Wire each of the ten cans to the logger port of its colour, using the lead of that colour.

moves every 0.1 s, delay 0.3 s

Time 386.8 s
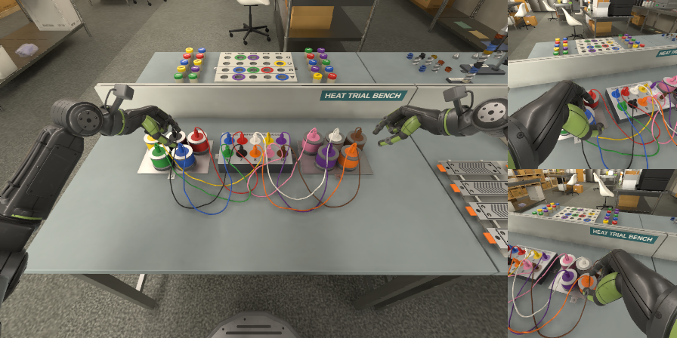C550 R587602366441581502503499600015t515525624i516568626m506544575r490541566l478539559e630556266 L445602366559581503507499400030t515484624i515423626m506456574r490460567l479461560e394593275 E500550

R509491493500498499500 L453491492500502501500
R509492494 L457492493500502501500
R507493494 L465493494501502501500
R505494496500499500500 L474494495
R504496497 L483497496
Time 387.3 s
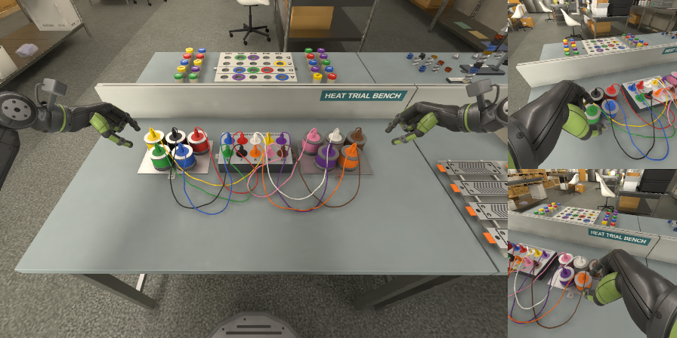C550 R593597362442582501501499600015t515525624i516568626m506544575r490541566l478539559e632554262 L417597362558581501502499400030t515484624i515423626m506456574r490460567l479461560e384585267 E500550

L493498498
hold
hold
hold
hold
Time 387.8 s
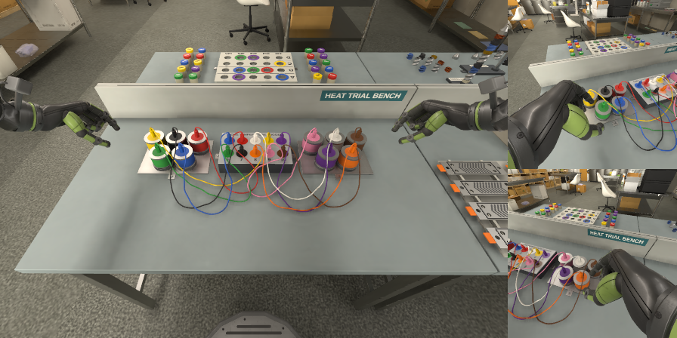C550 R595595361442582500500499600015t515525624i516568626m506544575r490541566l478539559e632554261 L409595361558582501501500400030t515484624i515423626m506456574r490460567l479461560e382583265 E500550

hold
R500499498 L501500498
hold
hold
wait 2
R500499499
